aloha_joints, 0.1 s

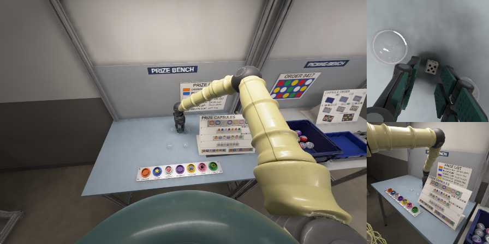R joints 99 18 41 81 111 47 43, 823 -101 30, 0 0 -100, 14 -99 0, 33. Torso joints 837. Base. Camera 130 -14 827, 69 -12 -71, -17 -99 0
[1.734, 0.314, 0.714, 1.420, 1.930, 0.823, 0.758, 0.30, 0.837, 0.000, 0.000, 0.000]

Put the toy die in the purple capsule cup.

[1.732, 0.313, 0.715, 1.418, 1.931, 0.823, 0.757, 0.12, 0.837, 0.000, 0.000, 0.000]
